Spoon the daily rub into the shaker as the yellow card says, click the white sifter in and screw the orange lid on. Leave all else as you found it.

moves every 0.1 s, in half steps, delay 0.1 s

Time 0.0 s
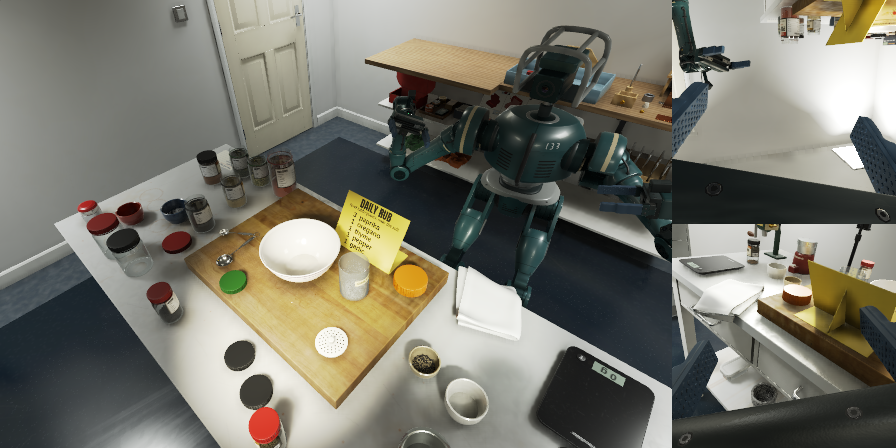C542 R556648513499511401407463496110e561716577 L652639420414524545450477417110e731687425

hold
R500498500 L500498500
R500490500e500490500 L500490500e500490500
R500480500e500480500 L500480500e500480500
R500470500e503470499 L500470500e500470500
R500462500e501462498 L500462500e500462500
R500454500e497454501 L500454500e500454500
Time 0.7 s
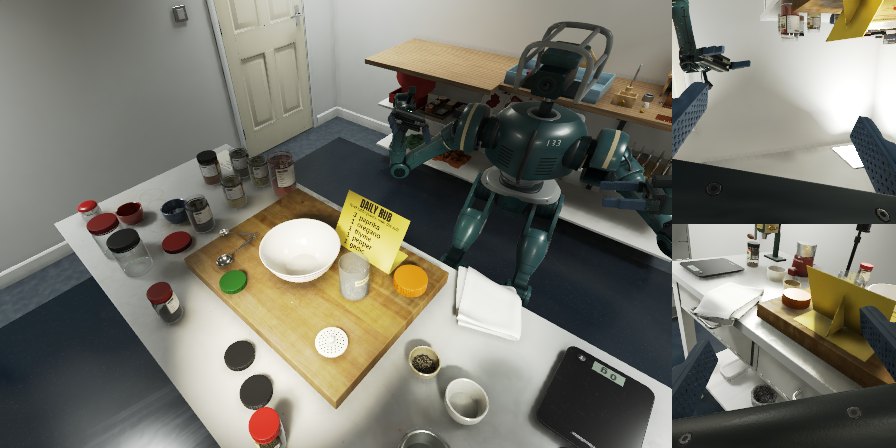C542 R556644513499511401407463496110e561712577 L652635420414523545450477417110e731683425

R500446500e491446503 L500446500e497450498
R500448500e492448504 L500448500e497450498
R500456500e499456502 L500456500e498456499
R500460500e501460498 L500460500e500458500
R500462500e503462499 L500462500e502460501
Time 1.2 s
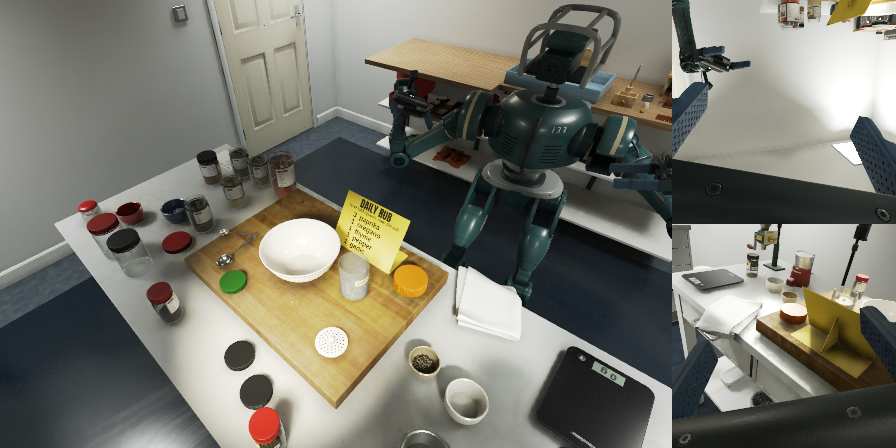C542 R556631513500511401407463496110e560699578 L652622420414524545450477417110e730670425

R500460500e500460500 L500460500e500460500
R500460500e500460500 L500460500e500460500
R500462500e501462498 L500460500e500460500
R500460500e500460500 L500460500e500460500
R500460500e500460500 L500460500e500460500
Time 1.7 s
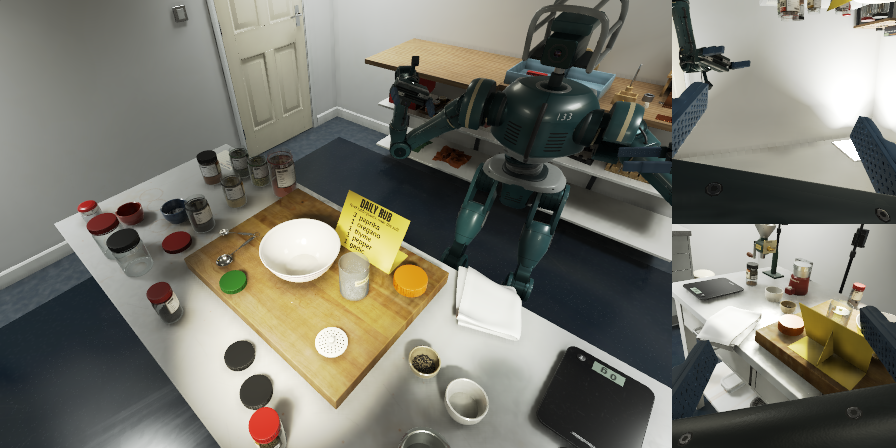C542 R556620513500511401407463496110e560688577 L652611420414523545450477417110e731659425

R500460500e501460498 L500460500e500460500
R500460500e501460498 L500460500e500460500
R500458500e500458500 L500458500e500458500
R500458500e499458502 L500458500e500458500
R500460500e502462501 L500462500e500460500
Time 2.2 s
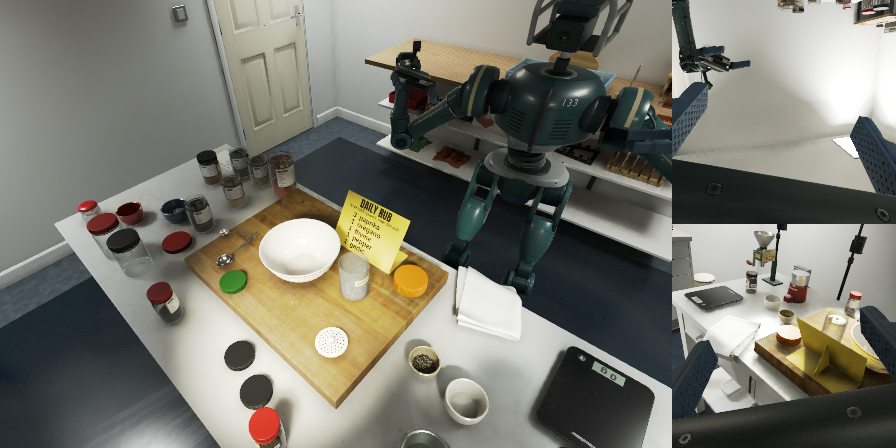C542 R556609513499511401407463496110e560677577 L652600420414523545450477417110e730648425

R500460500e500460500 L500460500e500460500
R500460500e501460498 L500460500e500460500
R500458500e500458500 L500458500e500458500
R500458500e500458500 L500458500e500458500
R500460500e500460500 L500460500e500460500
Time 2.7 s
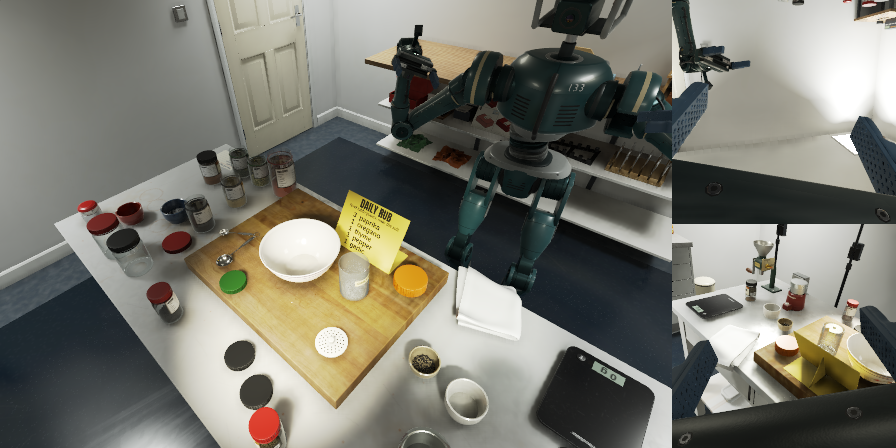C542 R556598513499511401407463496110e560666577 L652589420414523545450477417110e730637425

R500464500e503464499 L500462500e502462501
R500470500e507470497 L500468500e503466502
R500478500e511478495 L500478500e505474503
R500488500e507488497 L500488500
hold
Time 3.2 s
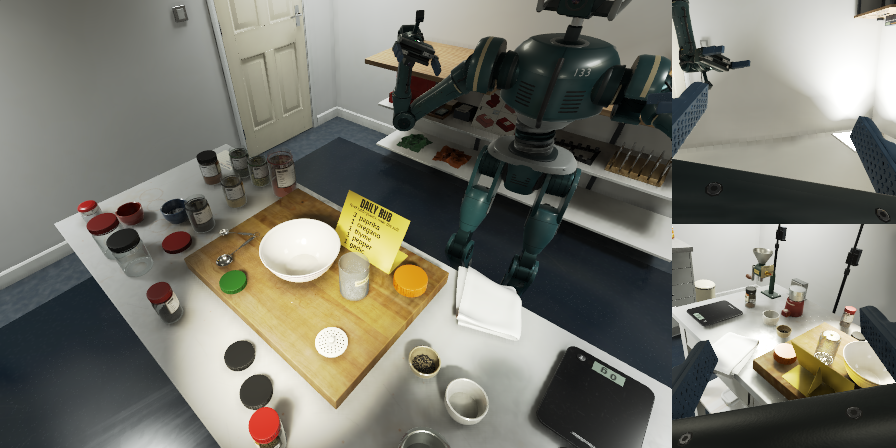C542 R556589513499511401407463496110e561657577 L652580420414523545450477417110e731628425

R500498500
hold
hold
hold
R503486499492496494500 L490492490509496504460
